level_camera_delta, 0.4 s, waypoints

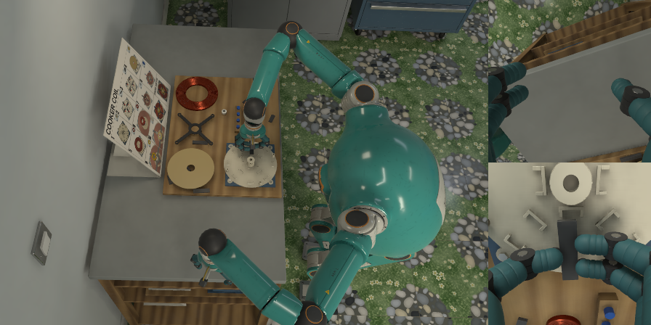R 91 1503 956, 1 100 -1, -100 1 -3, 9, tips 0 -14 129, 12 12 130, -12 12 130. L -29 1402 455, 0 100 0, -92 0 39, 77, tips 0 48 146, 12 -46 147, -12 -46 147. Base. Camera 1552, 4 86 51, 100 -4 0

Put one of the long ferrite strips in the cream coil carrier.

R500509498499505500491t500503499i500498499m500498499 L500500500500500500501t500500500i500500500m500500500 B500500500
